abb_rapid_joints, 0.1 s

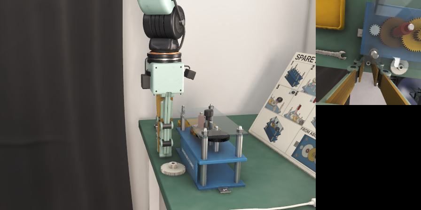R joints 37 54 92 0 34 54, 709 -518 24, 0 0 -100, -100 1 0, 24. Torso joints 202. Base. Camera -143 -348 370, 95 -17 -25, -18 -98 0
MoveAbsJ [37.3,54.1,91.6,-0.1,34.3,53.5], vmax, fine, tool0;
g_MoveTo 24.3;
Set_torso [202.1];
Set_base [0.0,0.0,0.0];

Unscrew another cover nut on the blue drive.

MoveAbsJ [37.3,53.5,91.8,-0.1,34.7,53.5], vmax, fine, tool0;
Set_base [0.1,0.0,0.0];
